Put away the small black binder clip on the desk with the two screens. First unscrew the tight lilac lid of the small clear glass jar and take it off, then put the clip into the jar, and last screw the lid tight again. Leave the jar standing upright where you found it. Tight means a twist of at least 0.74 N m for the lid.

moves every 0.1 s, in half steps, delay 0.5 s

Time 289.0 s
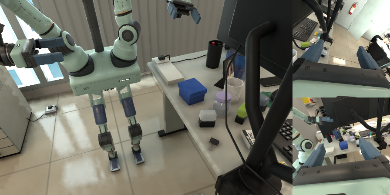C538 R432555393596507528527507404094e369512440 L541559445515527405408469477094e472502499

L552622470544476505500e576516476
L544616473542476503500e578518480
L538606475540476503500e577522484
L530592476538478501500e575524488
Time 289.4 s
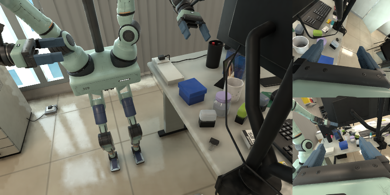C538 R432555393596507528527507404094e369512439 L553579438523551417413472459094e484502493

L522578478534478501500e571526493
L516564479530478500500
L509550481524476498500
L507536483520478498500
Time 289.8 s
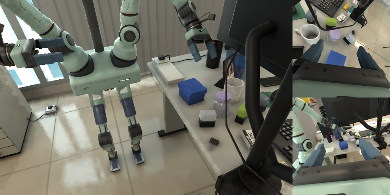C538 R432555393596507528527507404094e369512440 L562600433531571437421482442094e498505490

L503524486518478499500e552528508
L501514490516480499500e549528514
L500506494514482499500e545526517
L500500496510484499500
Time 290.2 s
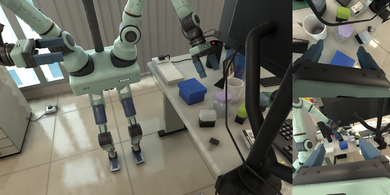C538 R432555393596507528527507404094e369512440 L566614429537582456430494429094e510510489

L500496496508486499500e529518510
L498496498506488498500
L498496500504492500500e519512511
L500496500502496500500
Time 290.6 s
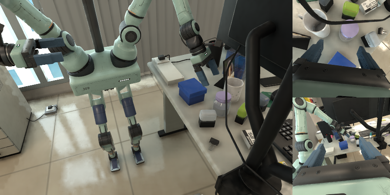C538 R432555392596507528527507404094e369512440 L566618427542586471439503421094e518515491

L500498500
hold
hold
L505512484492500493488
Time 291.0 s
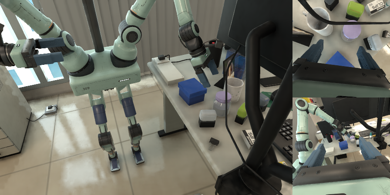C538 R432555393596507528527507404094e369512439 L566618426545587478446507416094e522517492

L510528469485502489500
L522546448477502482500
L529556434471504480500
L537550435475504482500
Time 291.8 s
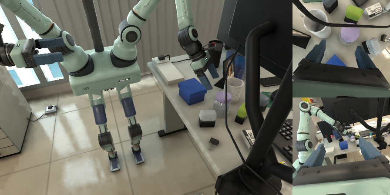C538 R432555393596507528527507404094e369512439 L568621422550583473447505416082e529523493

L513506491
hold
hold
hold
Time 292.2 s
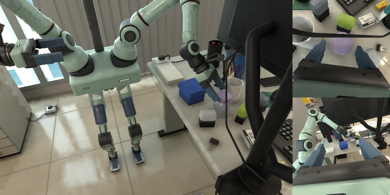C538 R432555393596507528527507404094e369512439 L575629412556575464446500416082e542537491

L500500502500500500472
hold
hold
hold
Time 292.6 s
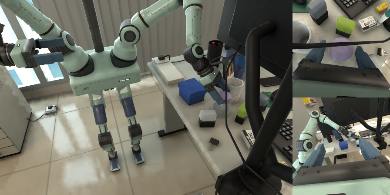C538 R432555393596507528527507404094e369512440 L578630410556574464446500416082e544541490

R502502500 L500498500
R514508501 L490492501
R530518500500498500500 L476486502500500500490
R560536503500496498500 L452480502
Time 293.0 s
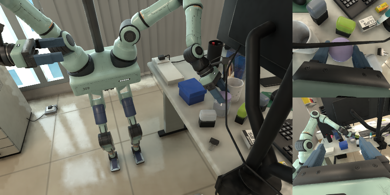C538 R432555393596507528527507404094e369512440 L578630410556574464446500416062e544541491

R584554502498496498500 L436480503
R606566504498496496500 L425478504
R614572503498496498500 L425474504
R620574505498494498500 L438450503e460448499
R620574503498494498500 L452424500
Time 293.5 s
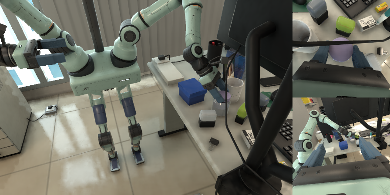C538 R434557393596507528528507404094e369512439 L576629410556574464446500416062e543540490

R620574503498494498500 L465404487500502500500
R620574503498496496500 L466396469500504500500
R620576503498496496500 L450412450500504500500
R620576503498496498500 L428434442500506500500
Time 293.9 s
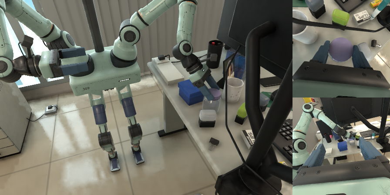C538 R450567393595505531531506405094e374516429 L565626411556574464446500416061e539534489

R620576503498496498500 L427466452e502504478
R620574503498496498500 L440488469500504500500e513514483
R622574503498494498500 L467502487e515514489
R622574503498494498500 L484502495
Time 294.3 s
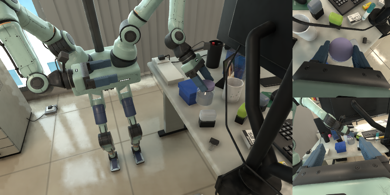C538 R474581394594504535535504406094e386528412 L556609408556574463445500417061e524519489

R620576501498496498500
R620576501498496496500
R620574503498496496500 L500500500
R620570507498496498500
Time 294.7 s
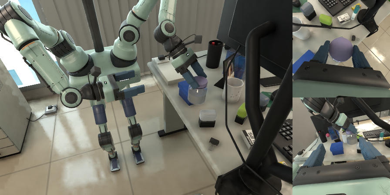C538 R494594394592502538538503408094e400541403 L545604401555575462443500418061e524520485

R615554515498498498500
R608534524
R598516531
R584506534
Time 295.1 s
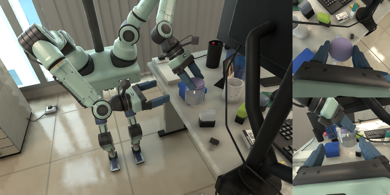C538 R515607395591501542542501409094e417558399 L544604401555575462443500418061e524520485

R566500529
R549500522
R529498512
hold
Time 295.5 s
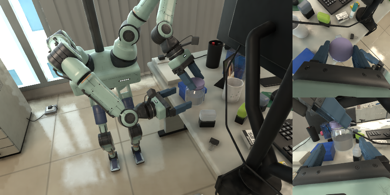C538 R535616398590500544544500410094e431571402 L544604401555575462443500418061e524520485

R502498500500500500500
hold
hold
R500500500500500500468
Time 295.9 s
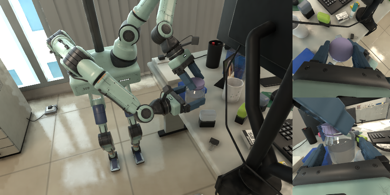C538 R546616403590500543543500410094e437575406 L544604401555575462442500418061e524520485

hold
hold
hold
hold
hold
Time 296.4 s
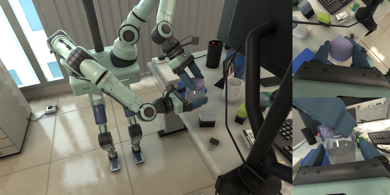C538 R547616403590500543543500410094e438575406 L544604401555575462442500418061e524520485

L500500500500500500518
hold
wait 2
L500500500508512499500
L500500498527530494500
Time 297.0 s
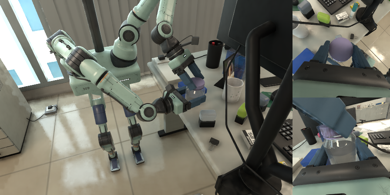C538 R547616403590500543543500410073e438575406 L544604401555574462442500418061e525520485

L498500498543552491500
L498502498555566490500e508506501
L496502500561578489500
L496502502565588489500e530526500
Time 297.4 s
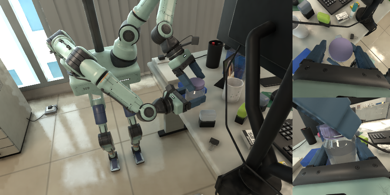C538 R547616403590500543543500410073e438575406 L544604401555575462442500418079e525520485

Re506496504 L496502502565598491500
L496502502565606493500
L498502502561614495500
L496502502558620496500e547552491
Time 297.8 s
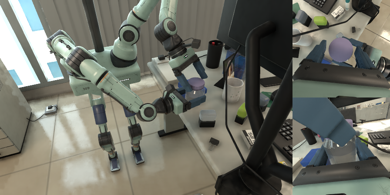C538 R547616403590500543543500410073e438575406 L544604400546582467419525448079e525520485

L498502504554622500500
L498502504550626502500
L498500504544626503500
L498500502538626505500
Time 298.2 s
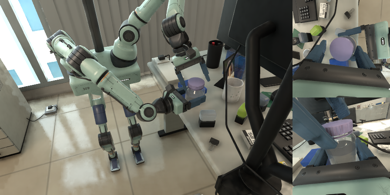C538 R547616403590500543543500410073e438574406 L543604401533591476408537515079e532526485

L498500502531624508500e534556480
L500500502527620510500
L500500502523614510500
L500500500517608509500
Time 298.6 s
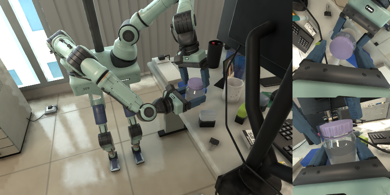C538 R547616403590500543543500410073e438574406 L543605401519597487445522581079e539536483

L500500500514600507500
L500500500510590507500
L502500500506568504500
L500500500502540504500
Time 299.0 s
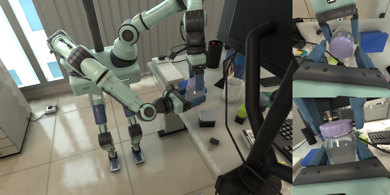C538 R547616403590500543543500410073e438574406 L543604401506600495512504599079e544545479

hold
L500500502500504500500
hold
hold
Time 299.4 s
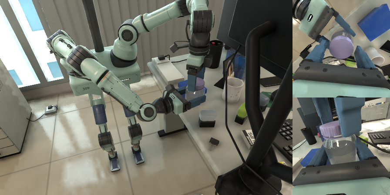C538 R547616403590500543543500410073e438574406 L543604401501600499558500581079e545549477

L500500500500500500470
hold
hold
hold
hold
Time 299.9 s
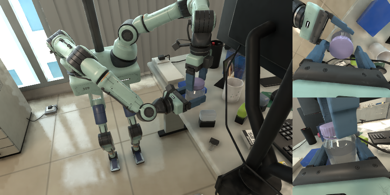C538 R547616403590500543543500410073e438574406 L543604402500600500568500574079e546550476

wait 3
L500500500500486500500
L500500500500464500500
L500500500500434500500e496492500
L500500498500398500500
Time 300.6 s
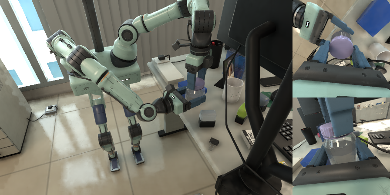C538 R547616403590500543543500410073e438574406 L543604402500600500568500574061e546550476

L502500498500370500500
L502498498500356500500
L500498498500358500500
L498498500500362500500
L498500500500364500500
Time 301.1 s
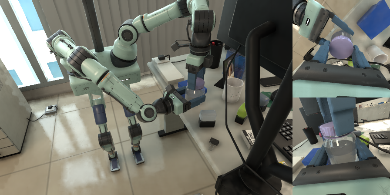C538 R546616404589500546546500411072e439575407 L542604402500600500552500585061e545549477

L500500500500364500500e482472499
L500498500500366500500
L500498500500366500500
L500498500500366498500
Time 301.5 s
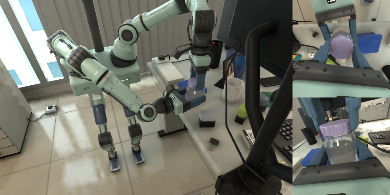C538 R546616403590500543543500410072e438574406 L543604402500600500483500599061e543545476

L498500500500364498500
L498500500500364498500
L500500500500364500500e482478495
L500498500500366500500
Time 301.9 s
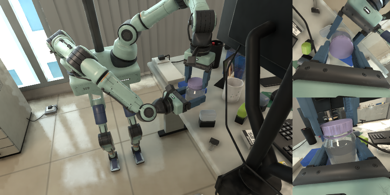C538 R546616403590500544544500410072e438574406 L543604402500600500412499548061e539538476

L500498500500366500500
L500500500500364498500
L498500500500364498500
L498498500500364500500
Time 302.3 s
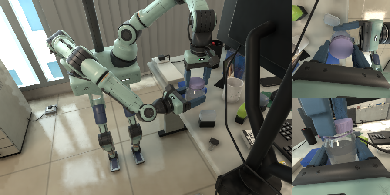C538 R546616403590499544544500410072e438575406 L543604402500600500402500480061e536534475

L500498500500366500500e484488493
L500498500502366500500
L500500500502364500500
L500498500502364500500
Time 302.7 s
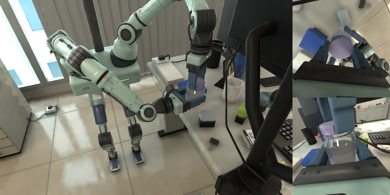C538 R546616403590499544544500410072e438575406 L543604402500600500455500410061e532529474

L498498500500364500500
L498496500500386500500
L498492500500420500500
L500490500500456500500
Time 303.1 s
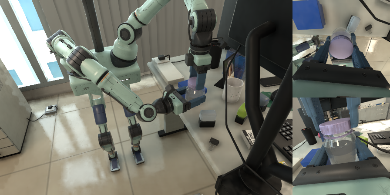C538 R546616403590499544544500410072e438575406 L543604402500600500533500406061e529527473

hold
L500496500
hold
hold
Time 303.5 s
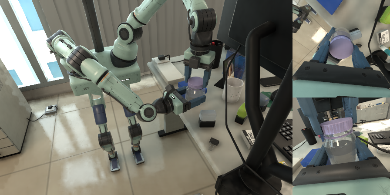C538 R546616403590500544544500410072e438574406 L543603402500600500585500448061e526525472

L500480500
L500464500
L500464500
R498498500
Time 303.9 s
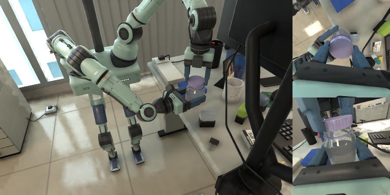C538 R547616403590500543543500410072e438574406 L543602402500600500594500465061e525525472

R486500495500502500500
R471500490500504500500 L500500500500502500500
R445500480500508500500 L502508504500514500500
R422498474500510500500 L505518508500530500500
R406498469500512500500 L511534517500558500500
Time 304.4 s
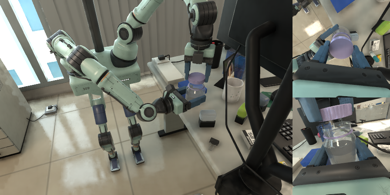C538 R547616404590500543543500410072e438574406 L543597402500600500594500465061e524523473

R404498469500512500500 L516548523500582500500e523514514
R422500476500510500500 L518558527500602500500
R443500484500506500500 L520564530500610500500
R469500492 L518564527500614500500
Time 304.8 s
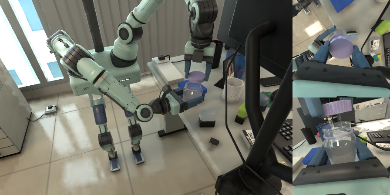C538 R541616401591500540540500409072e431570403 L543598402500600500592500461061e524523473

L518564527500614500500
L518564523500616500500
L517566519500616500500
L515570513500616500500e541546509
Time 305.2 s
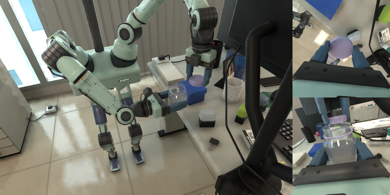C538 R526616397594501534534500406072e420564398 L545606406500600500563500422061e528526476

L514574507500614500500
L514580501498614500500
L512584495498614500500
L513586491498614500500
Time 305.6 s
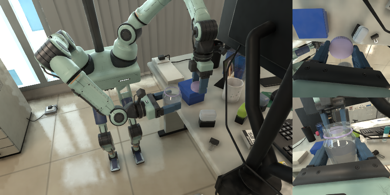C538 R523616396594501533533500406072e419563398 L549617410500600500500500400061e534531478

L511584487500608498500
L509576489500588498500
L507564490500562498500
L504554496500534500500
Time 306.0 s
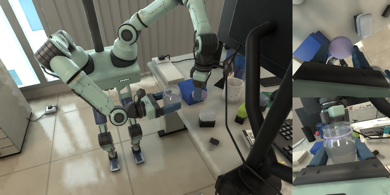C538 R523616396594501533533500406072e419563398 L551628411500600500444500417061e539538478

R500498500 L502542498
L502528500
hold
hold
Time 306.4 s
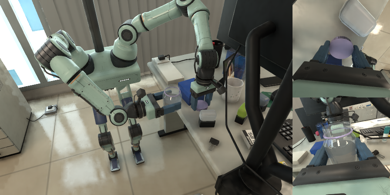C538 R523616396594501533533500406072e419563398 L553644409500600500404500472061e546552475

hold
L498502500500502500515
hold
hold
